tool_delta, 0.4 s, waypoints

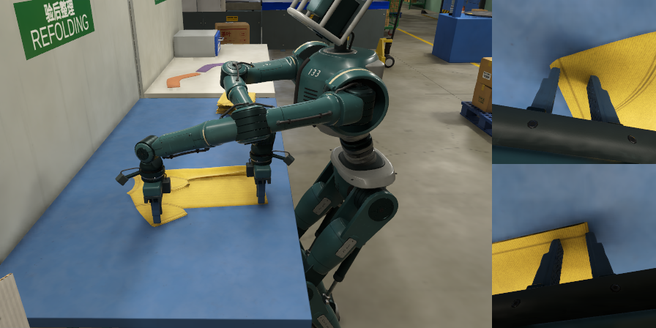R 40 658 1134, -1 100 0, 8 0 -100, 30. L -261 655 1026, 0 100 1, -10 -1 100, 36. Base. Camera 1477, 0 43 90, 100 1 0

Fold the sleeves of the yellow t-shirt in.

R500500502 L500499503 B500500500
